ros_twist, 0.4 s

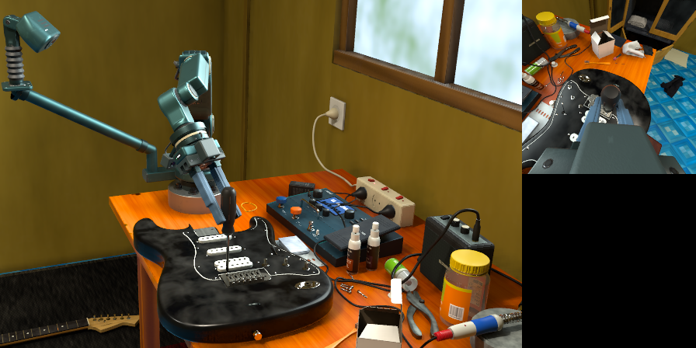R 455 -96 888, 63 23 -74, 34 -94 0, 26. Camera 1474 -485 1359, -86 38 -34, 40 92 3

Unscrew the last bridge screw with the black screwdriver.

twist: {linear: {x: -0.001, y: 0.001, z: -0.001}, angular: {x: -0.01, y: 0.01, z: -0.74}}
gripper: {position: 0.000}
